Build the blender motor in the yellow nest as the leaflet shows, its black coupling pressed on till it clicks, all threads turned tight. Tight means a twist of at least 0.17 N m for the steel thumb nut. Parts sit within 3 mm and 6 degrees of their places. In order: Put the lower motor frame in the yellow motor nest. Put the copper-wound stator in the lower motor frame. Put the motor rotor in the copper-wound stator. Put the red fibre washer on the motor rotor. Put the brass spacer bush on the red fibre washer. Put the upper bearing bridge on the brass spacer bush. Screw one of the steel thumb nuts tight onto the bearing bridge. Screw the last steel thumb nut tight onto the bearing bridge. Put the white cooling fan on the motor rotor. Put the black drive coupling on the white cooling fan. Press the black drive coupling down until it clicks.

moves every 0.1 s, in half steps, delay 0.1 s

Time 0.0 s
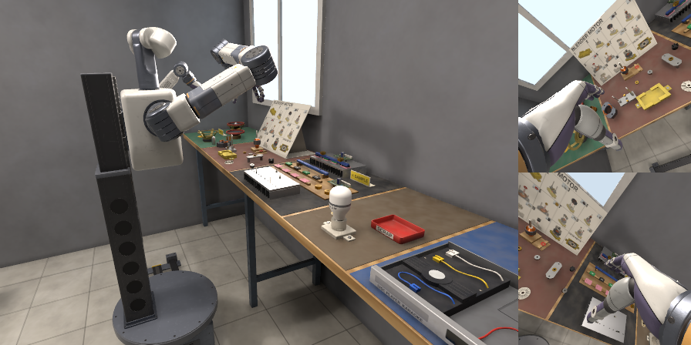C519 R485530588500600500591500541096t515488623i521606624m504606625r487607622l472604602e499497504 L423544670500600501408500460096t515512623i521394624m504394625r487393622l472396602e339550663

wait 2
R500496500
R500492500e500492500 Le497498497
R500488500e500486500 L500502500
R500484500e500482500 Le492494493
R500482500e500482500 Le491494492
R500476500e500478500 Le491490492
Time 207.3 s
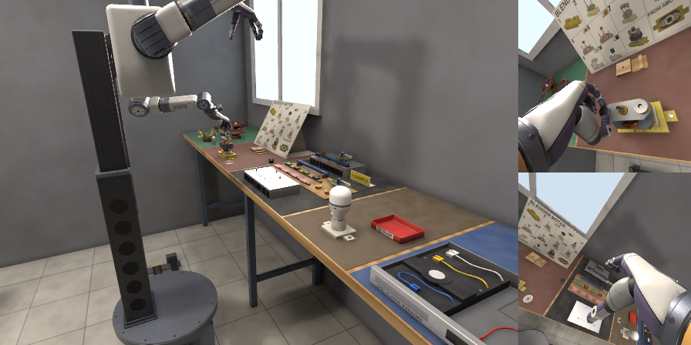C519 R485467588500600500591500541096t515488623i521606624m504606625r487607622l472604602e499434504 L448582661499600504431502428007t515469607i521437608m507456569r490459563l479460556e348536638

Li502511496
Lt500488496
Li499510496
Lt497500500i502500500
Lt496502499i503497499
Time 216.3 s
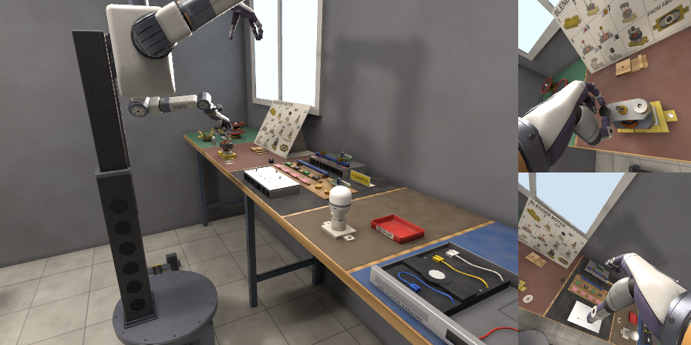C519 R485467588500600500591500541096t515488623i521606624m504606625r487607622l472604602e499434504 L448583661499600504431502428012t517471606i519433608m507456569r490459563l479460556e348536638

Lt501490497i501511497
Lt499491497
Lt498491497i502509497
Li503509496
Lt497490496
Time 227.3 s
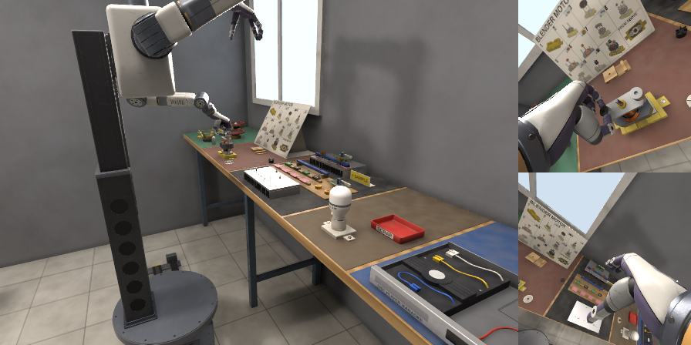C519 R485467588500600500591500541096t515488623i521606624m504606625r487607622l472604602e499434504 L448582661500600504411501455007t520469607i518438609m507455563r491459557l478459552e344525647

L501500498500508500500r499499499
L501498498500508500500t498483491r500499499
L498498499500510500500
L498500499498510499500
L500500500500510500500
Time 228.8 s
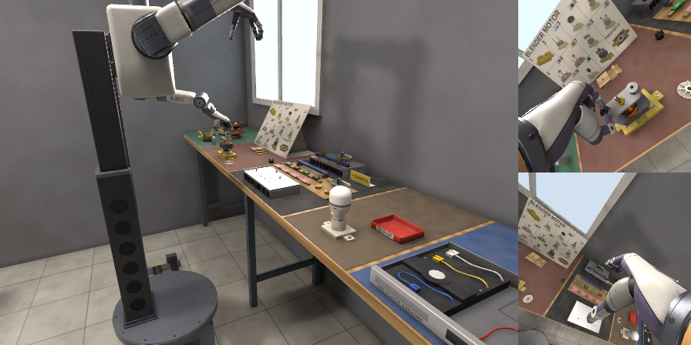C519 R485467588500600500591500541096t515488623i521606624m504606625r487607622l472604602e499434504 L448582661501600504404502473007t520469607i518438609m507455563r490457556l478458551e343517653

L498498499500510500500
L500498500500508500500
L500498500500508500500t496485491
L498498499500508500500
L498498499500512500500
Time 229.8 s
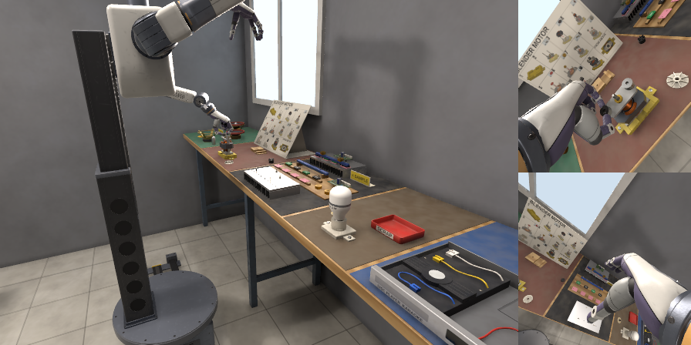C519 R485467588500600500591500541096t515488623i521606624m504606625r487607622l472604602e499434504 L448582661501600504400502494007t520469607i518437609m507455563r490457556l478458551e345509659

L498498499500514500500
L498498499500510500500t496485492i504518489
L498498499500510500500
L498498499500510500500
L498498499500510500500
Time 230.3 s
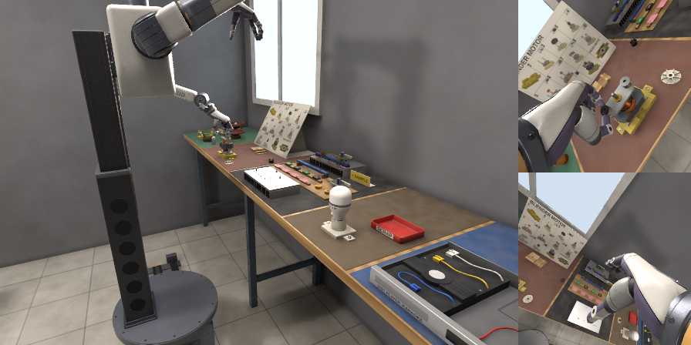C519 R485467588500600500591500541096t515488623i521606624m504606625r487607622l472604602e499434504 L448582661502600504400502504007t517468606i518437609m507455563r490457556l478458551e347505662

L498498499499516502500
L498498499499520502500
hold
Lt499487493i504517489
hold
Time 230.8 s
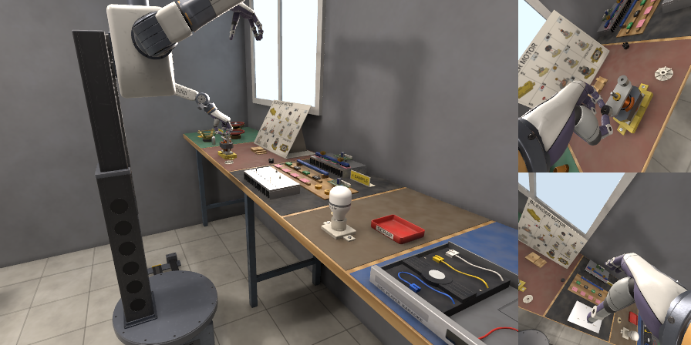C519 R485467588500600500591500541096t515488623i521606624m504606625r487607622l472604602e499434504 L448582661502600503401501514006t516468606i518438609m507455563r490457556l478458551e348502664

hold
L500500497t499491496i503512493
L501502498t500497499i501504498
Lt500501500i500499500
Lt500504501i499497500
Lt499506501i499495500
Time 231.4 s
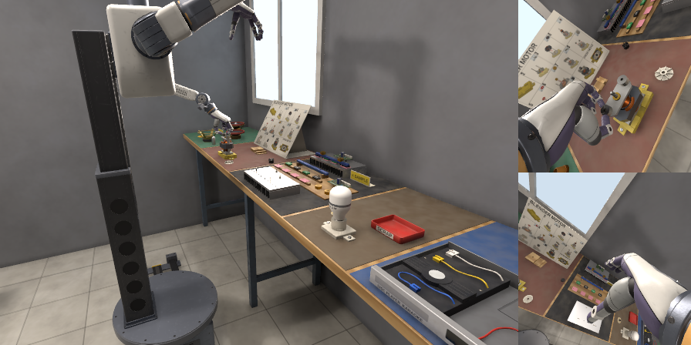C519 R485467588500600500591500541096t515488623i521606624m504606625r487607622l472604602e499434504 L448583661502600503401501515008t516469606i517436609m507455563r490457556l478458551e349502663

L498500499500498500500t500505500
L498500499500486500500t500501499
L498500499500472500500t501500499i500499499m500501505r500500503l500502504
L500502497498462499500i500500499m500501506r500501504l500501503
L500500497498458499500m500500506r500502507l501502506
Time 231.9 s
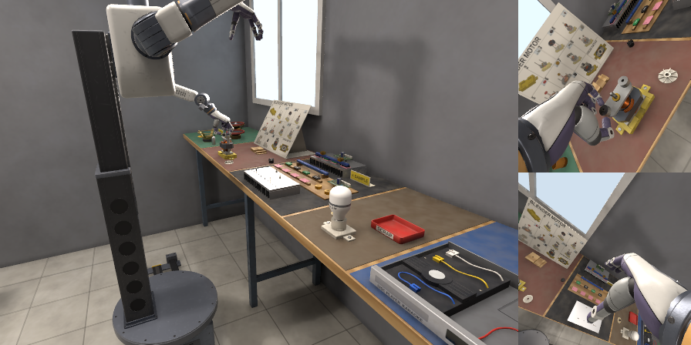C519 R485467588500600500591500541096t515488623i521606624m504606625r487607622l472604602e499434504 L448583661501600503400501503014t516473606i517432608m507456566r490458558l478460553e348503663

L500500497499458502500m500500506r500501504l500500503
L500500497499460502500m500500505r500499503l500500503
L500500500499460502500r500500502l500500502
L498500499500460500500m500500502r500500502
L498500499500460500500i500501499
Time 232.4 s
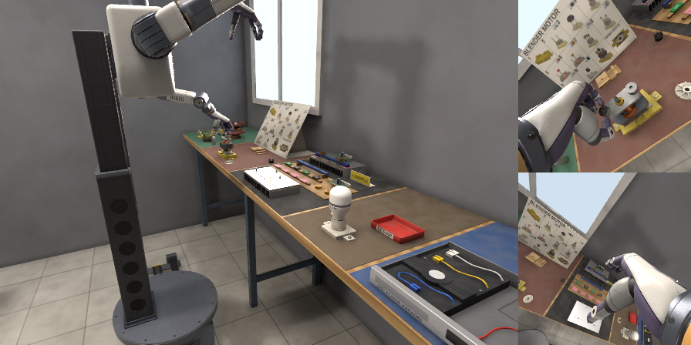C519 R485467588500600500591500541096t515488623i521606624m504606625r487607622l472604602e499434504 L448583660500600502405501469014t517473606i517432608m507456573r490459564l478460558e344515655

L500500497500458500500r500501501l501500501e502552462
L501500498498458499500r500501501
L500500497498460499500r500501501
L500502497499460502500
L500500497499464502500
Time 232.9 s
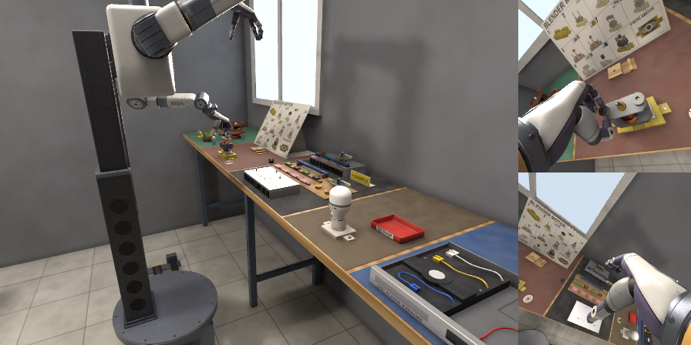C519 R485467588500600500591500541096t515488623i521606624m504606625r487607622l472604602e499434504 L448583660501600501421501438014t517473606i517432607m507456574r490460566l479460559e344527645

L501500498500476500500
L500500500
L500500500500498500500
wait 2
Lt501495500i501504500
hold
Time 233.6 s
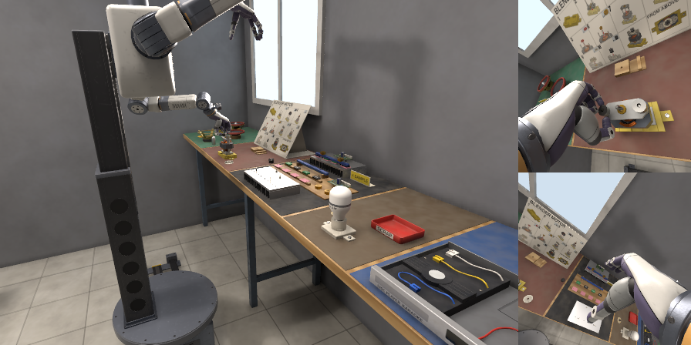C519 R485467588500600500591500541096t515488623i521606624m504606625r487607622l472604602e499434504 L448583660501600500431501428014t517473606i517432607m507456574r490460566l479460559e347534640

Li500499500
hold
hold
Lt500502500i500501500
Lt500496498i501508498m500500499r500500499l500500499
Lt501488494i502515493m500500497r500500497l500500497
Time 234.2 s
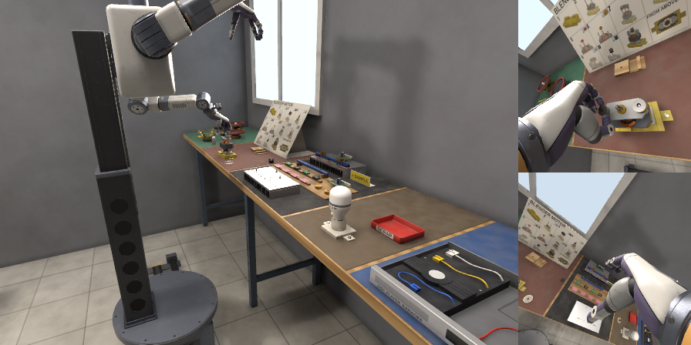C519 R485467588500600500591500541096t515488623i521606624m504606625r487607622l472604602e499434504 L448583660501600500431500428009t518469606i517433607m507456574r490460566l479460559e347533640

Lt502483491i504518490
Lt502484492m500500497r500500497l501500498
L500500497500504500500t501483491i502518490m500500497r500500497l501499498
L500500497500514500500t501483491i496518490m500500497l501499498
L500500500500518500500t502483491m500500497r500500497l500500498
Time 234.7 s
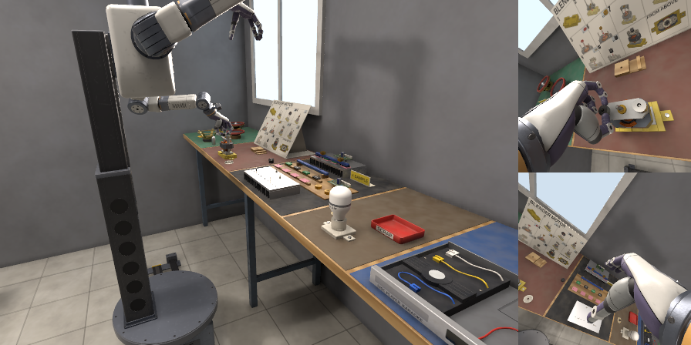C519 R485467588500600500591500541096t515488623i521606624m504606625r487607622l472604602e499434504 L448582660501600500430500429005t518466605i525436607m507456569r490460561l479460555e347533640

L497500503502516501500i498519489m500500497l500500498
L497502503500510500500t505482490m500500497r500499497l500500498
L497502503500508500500
L497502503500506500500m500500497l500499498
L497502503502508501500
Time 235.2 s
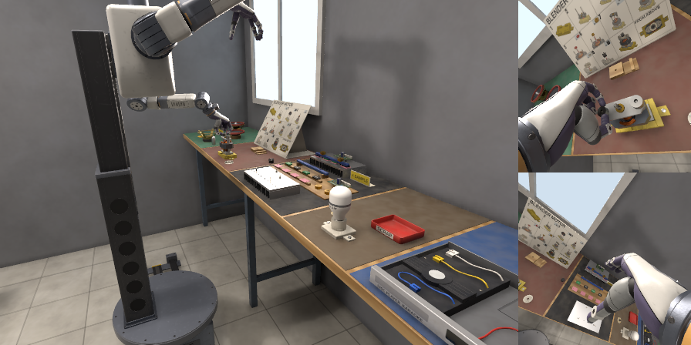C519 R485467587500600500591500541096t515488623i521606624m504606625r487607622l472604602e499434504 L448582659501600500422501437006t516467606i520435608m507456565r490459557l479460552e345530643

L497502503500510500500t505482490m500499498r499499499
L497502503500516500500
L497502503500520500500
L497502503500524500500r500498499
L499502502500524500500
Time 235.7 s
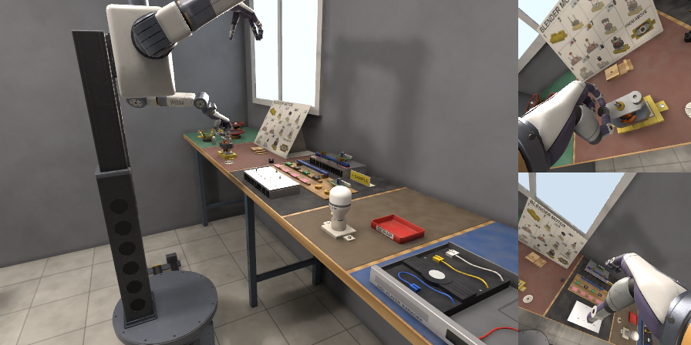C519 R485467588500600500591500541096t515488623i521606624m504606625r487607622l472604602e499434504 L448582660501600500415501447007t519467606i520435608m507455563r490458556l478459551e344526647

L499502502500524500500
L499500502500524500500
L500500500500524500500
L500500500500522500500
L500500500500524500500
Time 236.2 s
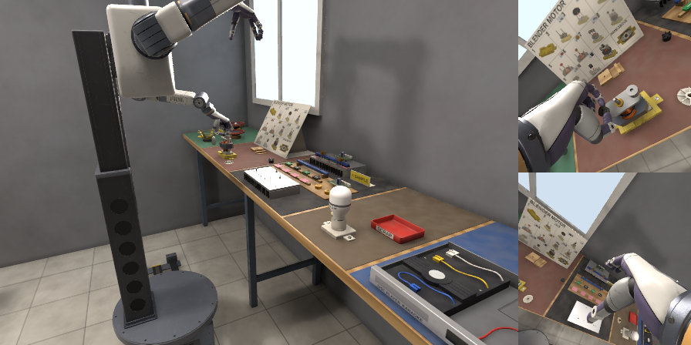C519 R485467588500600500591500541096t515488623i521606624m504606625r487607622l472604602e499434504 L448582660500600500406500465006t522467606i519435608m507455563r490457556l478459551e343518653

L500500500500524500500
L500500500500524500500
L500500500501524498500
L498500499501524498500
L498500499500524500500
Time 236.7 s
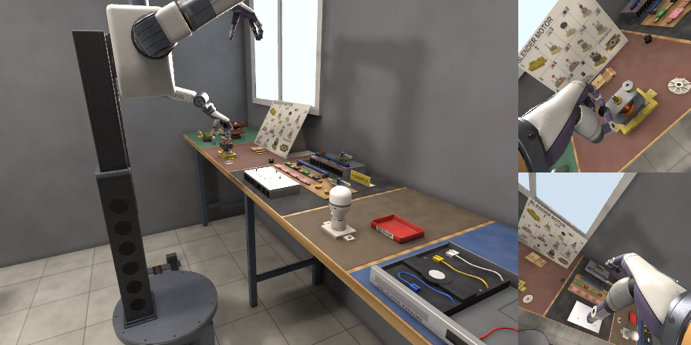C519 R485467588500600500591500541096t515488623i521606624m504606625r487607622l472604602e499434504 L448582660500600501401500484006t524466606i519435608m507455563r490457556l478459551e345510658

L500500500498524499500t497484490
L500500500498520499500
L498500499500516500500
L498500499500510500500
L498500499500508500500t495484490
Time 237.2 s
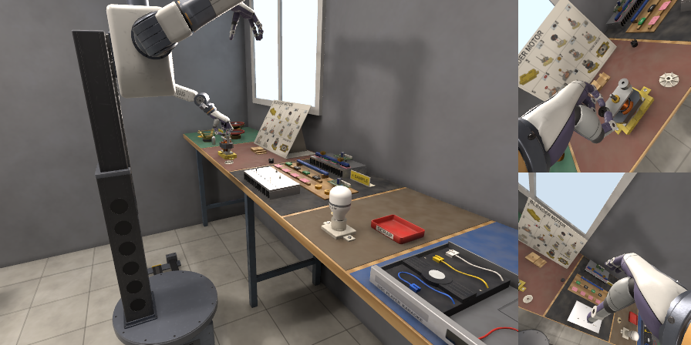C519 R485467588500600500591500541096t515488623i521606624m504606625r487607622l472604602e499434504 L448582660500600500400500501005t525466606i519436608m507455563r490457556l478459551e347503662

L498500499500508500500
L500500500500510500500
L500500503500512500500
L499500504500518500500
L499500504500516500500
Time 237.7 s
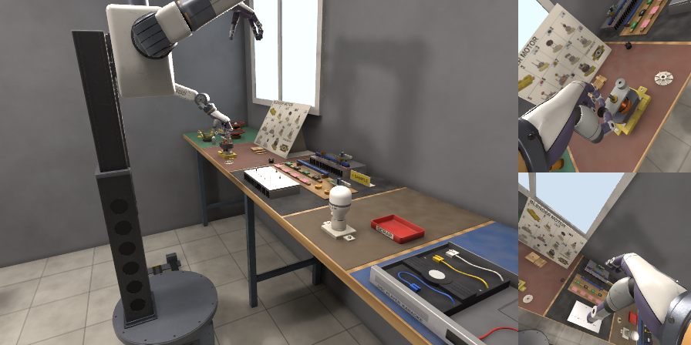C519 R485467587500600500591500541096t515488623i521606624m504606625r487607622l472604602e499434504 L448583659500600500400500509004t523465606i519436608m507455563r490457556l478459551e348502663

L499500504500510500500
Lt495486491
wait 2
L500502503t498493496i501510495
L500502500t501500500i500501500
Lt500502500i500498500
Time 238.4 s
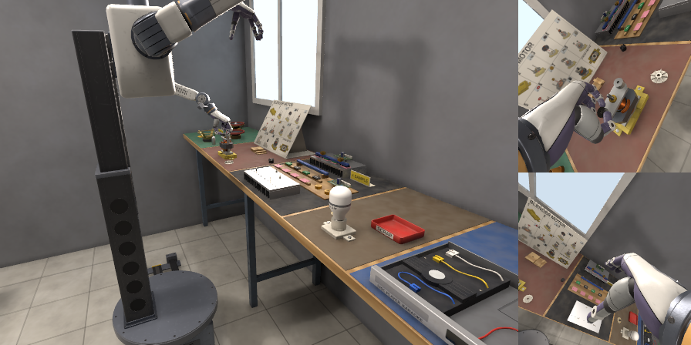C519 R485467587500600500591500541096t515488623i521606624m504606625r487607622l472604602e499434504 L448583659500600500401500515004t523465606i519436608m507455563r490457556l478459551e349501664

Lt500505500i500495500
Lt500505501
L500500500500498500500t499505500m500500501r500501501l500500501
L500500500500486500500t497504501i499500500m500501505r500502504l500500503
L500500500500470500500t496503500m500501506r500501503l500501503
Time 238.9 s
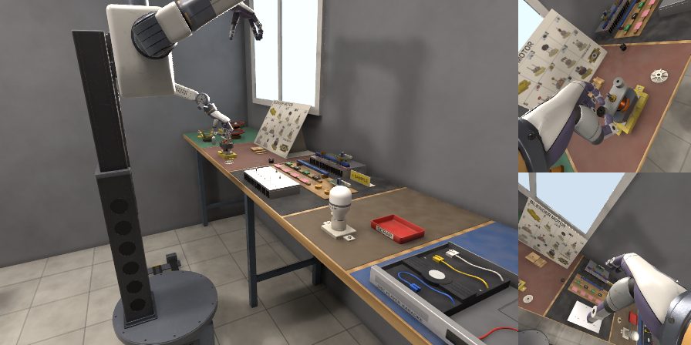C519 R485467588500600500591500541096t515488623i521606624m504606625r487607622l472604602e499434504 L448583659500600500401500514012t523471606i519432608m507455563r490458557l478459552e349502664

L500500500500462500500t496502501i498501500m500500506r500501506l501502505
L502500501500460500500t497501500m500500506l500501503
L502500501500460500500t498501500m499500505l500500503
L502500501500458500500r500500502l500500502
L500500503502458501500r500500502
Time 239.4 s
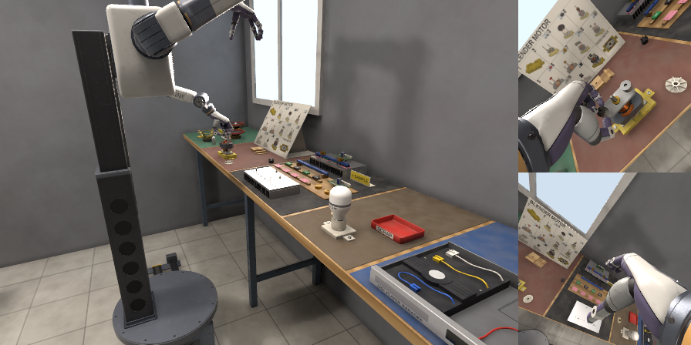C519 R485467588500600500591500541096t515488623i521606624m504606625r487607622l472604602e499434504 L448583659500600500402500482014t517473606i517433608m506456573r490459563l478460557e346507660

L500500500502458501500m500500501r500500502
L500500500502458501500l501500501
L500498500500460500500r500501501
L500498503500460500500
L502500501500460500500l500501501
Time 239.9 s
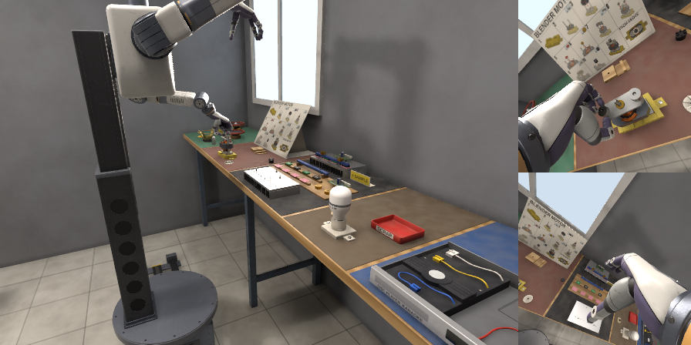C519 R485467588500600500591500541096t515488623i521606624m504606625r487607622l472604602e499434504 L448582660500600500414500449014t517473606i517433608m506456574r490460566l479460559e344521651

L502500501502460501500
L500500500502462501500
L500500500500474500500
hold
hold
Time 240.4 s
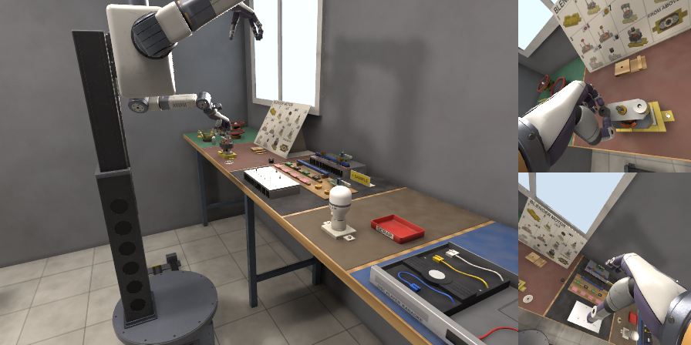C519 R485467587500600500591500541096t515488623i521606624m504606625r487607622l472604602e499434504 L448582660500600500432500427014t517473606i517433608m506456574r490460566l479461560e347532642

L500500500
hold
Lt500495500i501505500
hold
Li500506500
Lt500501500i500501499
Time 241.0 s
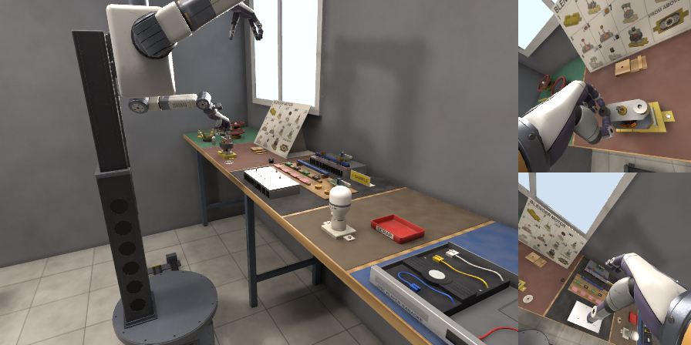C519 R485467588500600500591500541096t515488623i521606624m504606625r487607622l472604602e499434504 L448582660500600500432500427009t517470606i518436608m506456574r490460566l479461560e347532642

Lt500496497i501508496m500500499r500500499l500499499
Lt502488494i503514492m500500497r500500497l501500497
Lt502482491i504518489l501500497
Lm500500497r500500497l501499497
L498500499500506500500t502481491i504520489m500500497r500500497l501499497
L500500500500514500500i504520488m500500497r500500497e493480518
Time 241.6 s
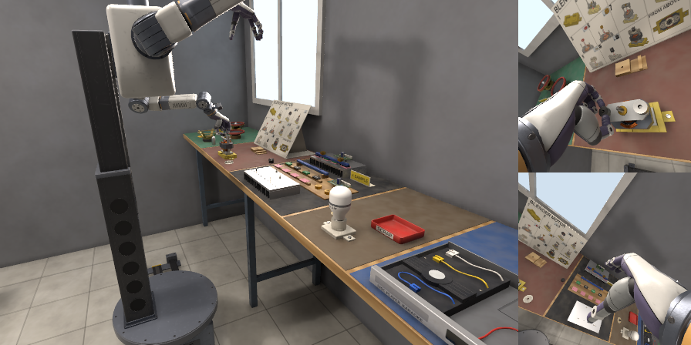C519 R485467588500600500591500541096t515488623i521606624m504606625r487607622l472604602e499434504 L448582660500600500431500427007t517469606i518437608m506456570r490460562l479460556e347532642

L500500500500520500500m500500497r500500497l500500498
L498502499500522500500m500500497r500500497l500500498
L501502498500524500500
L501502498500524500500t500482490m500500497r500499498l500499498
L501502498500522500500
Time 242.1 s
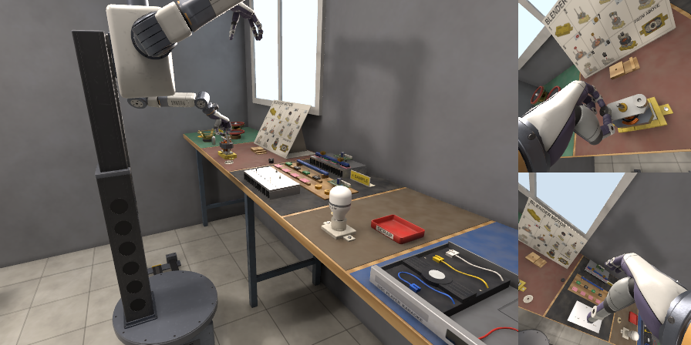C519 R485467588500600500591500541096t515488623i521606624m504606625r487607622l472604602e499434504 L448582661500600500420500440007t520469606i518437609m506456566r491460558l479460553e345527647

L500502497500516500500
L500502497500512500500t498482490m500499498r499499499l500499499
L498502496500510500500
L498502496500510500500
L500500500500500500500r500498499
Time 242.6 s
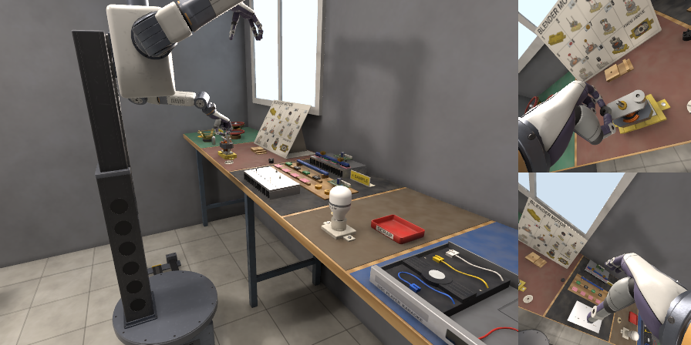C519 R485467588500600500591500541096t515488623i521606624m504606625r487607622l472604602e499434504 L448582661500600500414500449007t522469606i518437609m506455562r490459557l478458551e344522650

hold
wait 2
Lt497483490
hold
L500500500500506500500
L500500500500510500500
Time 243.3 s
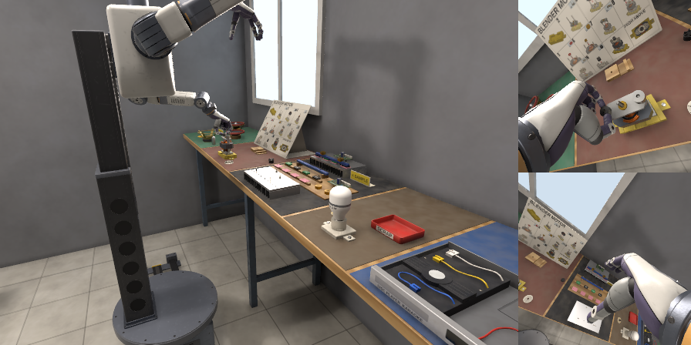C519 R485467588500600500591500541096t515488623i521606624m504606625r487607622l472604602e499434504 L448582661500600500415500448007t521469606i518437609m506455562r490457556l478458551e344522650

L500500500500514500500t496483491i504519488
L500500500500516500500
L500500500500514500500i504519488
L500500500501510498500t495484491
L498500499501508498500
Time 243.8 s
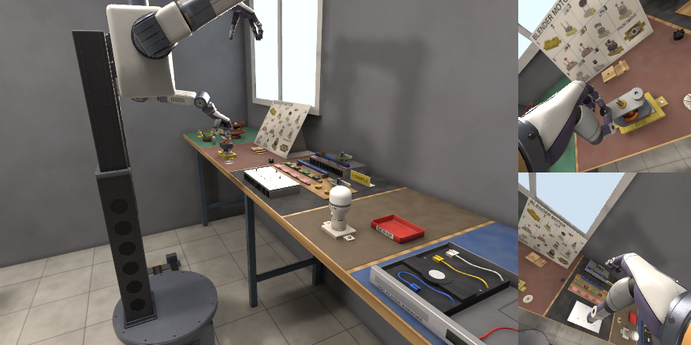C519 R485467588500600500591500541096t515488623i521606624m504606625r487607622l472604602e499434504 L448582661499600500410499456007t522469606i518437609m506455562r490457556l478458551e344519652

hold
L500500500500500500500
hold
hold
hold
